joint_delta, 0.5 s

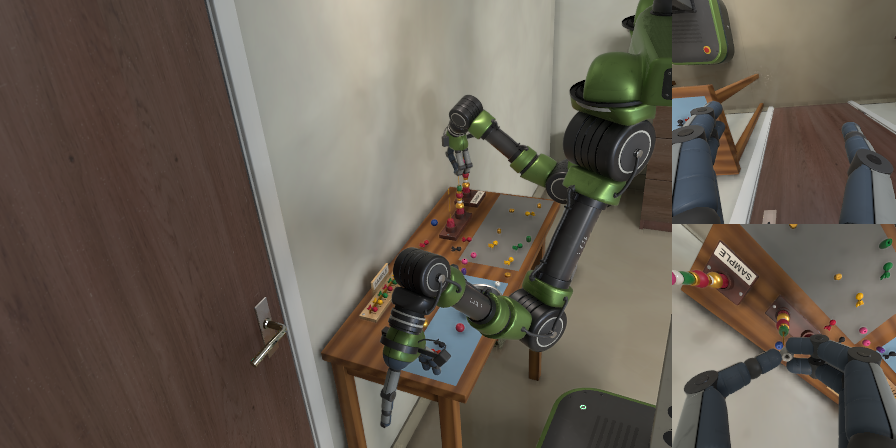R joints 0 22 107 -24 -95 -149, 600 -262 980, -1 0 -100, -77 64 1, 4, tips 0 -11 129, 12 10 130, -12 9 131. L joints 60 22 118 -14 -102 -165, 303 661 1036, 0 0 -100, 13 99 0, 126, tips 0 75 145, 12 -74 147, -12 -74 147. Torso joints 615. Base. Camera -116 1335 1880, 52 -68 -51, -83 -53 -15

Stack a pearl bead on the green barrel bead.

R504487484503528509497t500501500i500499500m500499500 B500500500
